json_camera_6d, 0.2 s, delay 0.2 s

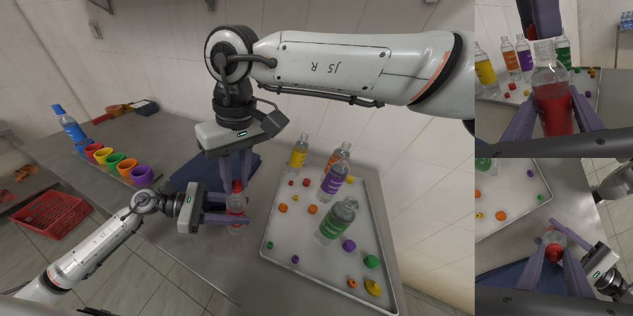R -4 63 374, 0 77 64, -87 32 -38, 31. L 20 146 443, 98 12 12, 2 64 -76, 51. Base. Head 14 40. Camera 505, 0 -76 -64
{"right": {"position": [-0.004, 0.063, 0.374], "rotation": [0.497, 0.557, -0.666, -0.868, 0.322, -0.378], "gripper": 0.031}, "left": {"position": [0.020, 0.146, 0.443], "rotation": [0.174, -0.755, -0.632, 0.015, 0.644, -0.765], "gripper": 0.051}, "base": [0.000, 0.000, 0.000], "head": [0.239, 0.700]}

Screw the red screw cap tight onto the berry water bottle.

{"right": {"position": [-0.003, 0.070, 0.379], "rotation": [0.497, 0.557, -0.666, -0.868, 0.322, -0.378], "gripper": 0.021}, "left": {"position": [0.020, 0.145, 0.443], "rotation": [0.173, -0.756, -0.632, 0.015, 0.643, -0.766], "gripper": 0.050}, "base": [0.000, 0.000, 0.000], "head": [0.242, 0.700]}
